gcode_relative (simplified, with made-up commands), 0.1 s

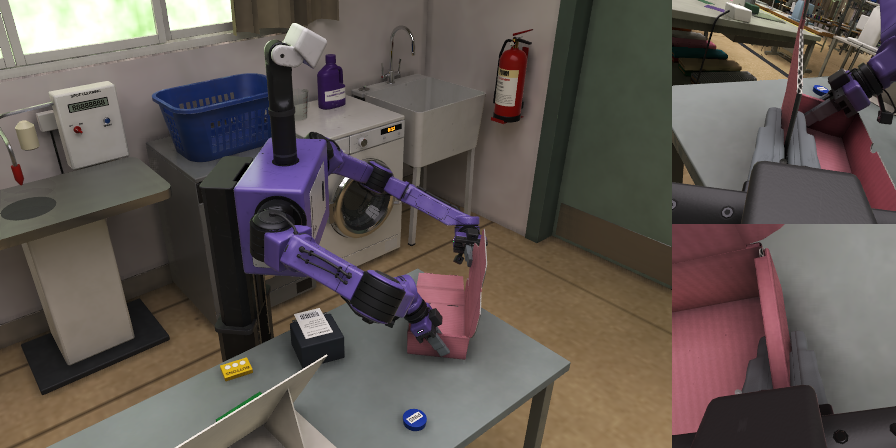R 472 -114 830, 57 -2 -82, -3 -100 0, 13. L 551 139 948, 4 -100 -2, -99 -5 12, 6. Base. Camera 400 -1347 1889, -15 86 -49, 99 15 -3

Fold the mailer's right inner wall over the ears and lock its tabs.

T1 G91 G1 X0.0 Y0.0 Z0.0 A0.0 B0.0 C0.0 S4.4
T2 G91 G1 X0.3 Y0.0 Z-0.4 A0.0 B0.0 C0.0 S4.3
